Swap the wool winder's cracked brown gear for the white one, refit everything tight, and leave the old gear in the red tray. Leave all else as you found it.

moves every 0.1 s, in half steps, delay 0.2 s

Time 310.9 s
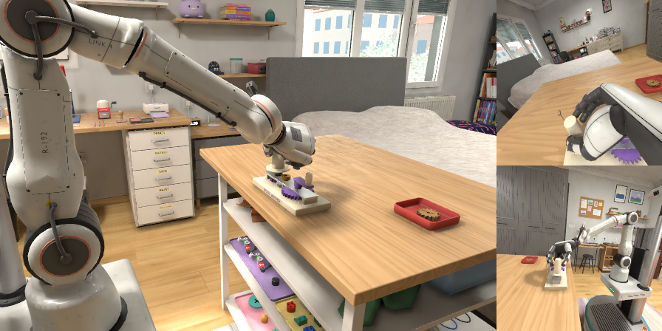C519 R523566482483560578598501520058t522525677i534604678m509604678r486559585l469557577e418491381

R512454444r500500503l500500502
R512452444m500501500r500500503l500500502
R512456448l500500502
R509466460r500499502l501500502
R506478473l501500502
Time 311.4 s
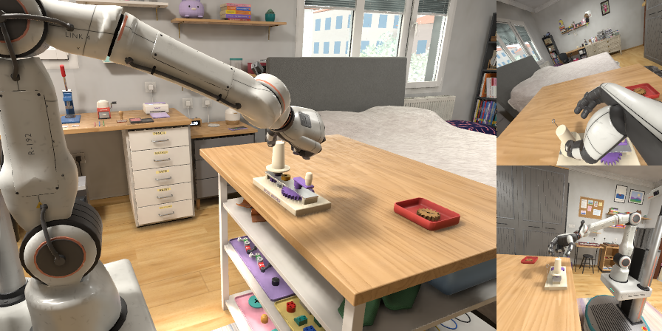C519 R526554468483560578598501520066t521523677i534609678m509610678r486558592l469556582e412491378

R503490488r500499502
R500498496l500499501
Rl500499501
hold
hold
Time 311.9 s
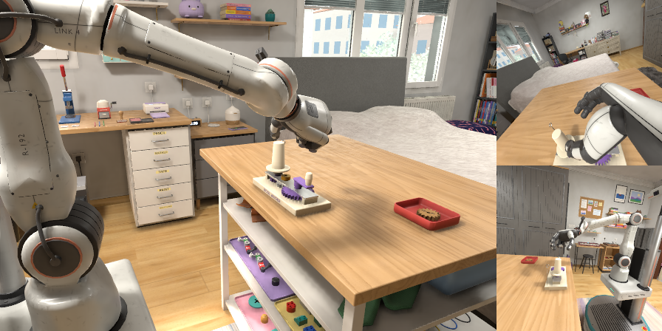C519 R527551465483560578598501521066t521523677i534609678m509610678r486557594l470556584e410491378

hold
hold
hold
hold
hold
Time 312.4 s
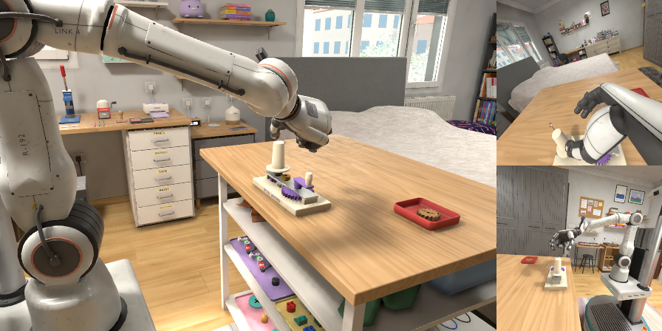C519 R527551465483560578598501521066t521523677i534609678m509610678r486557594l470555585e411491378

hold
hold
hold
hold
hold
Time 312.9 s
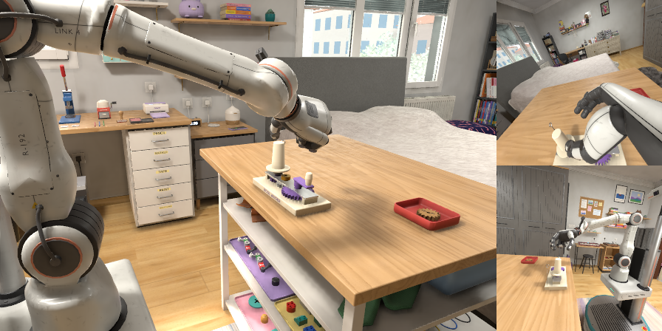C519 R527551465483560578598501521066t521523677i534609678m509610678r486557594l470555585e411491378

done
